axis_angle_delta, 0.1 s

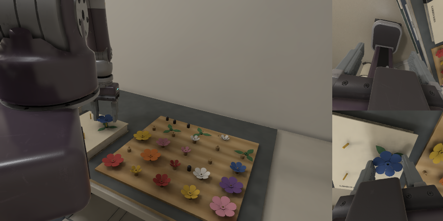R 439 -307 88, -1 0 -100, -47 -88 0, 57. L 349 29 276, 0 0 -100, 0 -100 0, 94. Base. Camera -285 -218 469, 82 -36 -44, -39 -92 4

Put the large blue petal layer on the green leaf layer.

right position: -0.1 0.0 -0.5; gripper: 5.6
left position: 0.0 0.0 0.0; rotation: -0.66 -0.75 0.01 0.1
base: 0.0 0.0 0.0
